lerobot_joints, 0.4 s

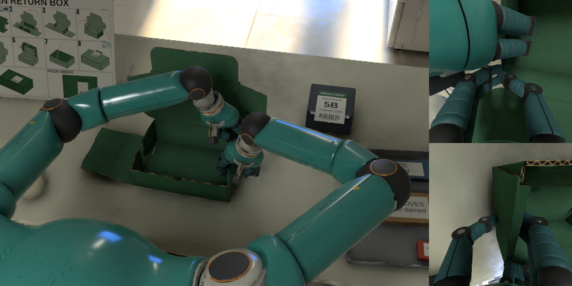R joints 97 65 -78 107 80 -58 -25, 536 -118 33, 20 28 -94, -5 96 27, 6, tips 0 -12 144, 12 11 146, -12 11 145. L joints 104 25 -61 74 72 -76 -23, 585 -115 97, 19 -32 -93, 6 95 -32, 0, tips 0 3 144, 12 -4 146, -12 -4 146. Torso joints 380. Base. Camera -245 -333 1061, 63 21 -75, 25 -97 -6
{"right_j1.pos": 97.4, "right_j2.pos": 64.8, "right_j3.pos": -78.2, "right_j4.pos": 107.2, "right_j5.pos": 80.0, "right_j6.pos": -58.2, "right_j7.pos": -24.6, "right_grip.pos": 5, "right_thumb_x.pos": 0.0, "right_thumb_y.pos": -11.9, "right_thumb_z.pos": 144.5, "right_index_x.pos": 11.5, "right_index_y.pos": 11.2, "right_index_z.pos": 146.1, "right_middle_x.pos": -11.5, "right_middle_y.pos": 11.1, "right_middle_z.pos": 144.7, "left_j1.pos": 103.7, "left_j2.pos": 24.9, "left_j3.pos": -61.0, "left_j4.pos": 74.1, "left_j5.pos": 72.3, "left_j6.pos": -76.0, "left_j7.pos": -23.1, "left_grip.pos": 0, "left_thumb_x.pos": 0.0, "left_thumb_y.pos": 2.9, "left_thumb_z.pos": 144.1, "left_index_x.pos": 11.5, "left_index_y.pos": -4.0, "left_index_z.pos": 145.9, "left_middle_x.pos": -11.5, "left_middle_y.pos": -4.1, "left_middle_z.pos": 146.0, "t1.pos": 380.2, "forward.pos": 0.0, "left.pos": 0.0, "turn_left.pos": 0.0}

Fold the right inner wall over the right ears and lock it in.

{"right_j1.pos": 97.2, "right_j2.pos": 64.6, "right_j3.pos": -78.3, "right_j4.pos": 106.8, "right_j5.pos": 80.1, "right_j6.pos": -57.9, "right_j7.pos": -24.9, "right_grip.pos": 0, "right_thumb_x.pos": 0.0, "right_thumb_y.pos": -9.0, "right_thumb_z.pos": 143.8, "right_index_x.pos": 11.5, "right_index_y.pos": 9.1, "right_index_z.pos": 145.4, "right_middle_x.pos": -11.5, "right_middle_y.pos": 5.7, "right_middle_z.pos": 142.7, "left_j1.pos": 102.5, "left_j2.pos": 24.4, "left_j3.pos": -61.5, "left_j4.pos": 73.3, "left_j5.pos": 71.5, "left_j6.pos": -74.8, "left_j7.pos": -23.6, "left_grip.pos": 0, "left_thumb_x.pos": 0.0, "left_thumb_y.pos": -9.2, "left_thumb_z.pos": 136.2, "left_index_x.pos": 11.5, "left_index_y.pos": 6.4, "left_index_z.pos": 139.9, "left_middle_x.pos": -11.5, "left_middle_y.pos": 6.5, "left_middle_z.pos": 140.0, "t1.pos": 380.0, "forward.pos": 0.0, "left.pos": 0.0, "turn_left.pos": 0.0}
